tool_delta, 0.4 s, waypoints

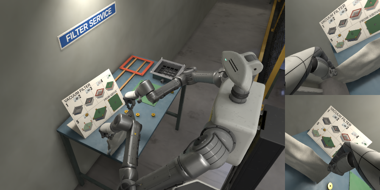R -81 1087 1055, -1 100 0, -91 0 41, 0, tips 17 41 135, 18 55 136, 7 48 68, -11 47 60. L -190 1086 815, 0 100 0, 91 0 -41, 0, tips 17 -43 135, 18 -57 136, 7 -48 68, -11 -47 60. Base. Camera 1250, 0 68 74, 100 0 0

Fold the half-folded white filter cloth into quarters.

R495514465500499506500t504533485i506468482m500500500r500500500 L506471466500500506500t504468485i507534483m500500500r500500500 B500500500
